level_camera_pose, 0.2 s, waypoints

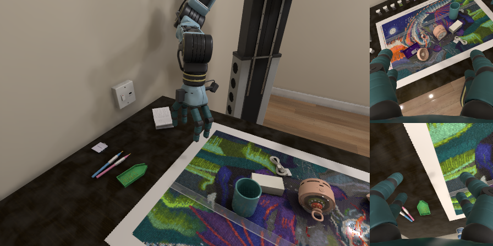R 10 345 463, -8 99 -14, 61 -6 -79, 84, tips 19 -50 131, 19 50 131, -19 50 131, -19 -50 131. L 527 138 412, -56 67 -49, -56 13 82, 112, tips 19 66 131, 19 -66 131, -19 -66 131, -19 66 131. Camera 444, -1 58 82, 100 1 0
R503586366492599486561494421084t500500500i500500500m500500500r500500500 L632535353444567451444513582112t500500500i500500500m500500500r500500500

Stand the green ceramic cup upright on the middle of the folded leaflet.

R512584355492598479576492435084m500501500
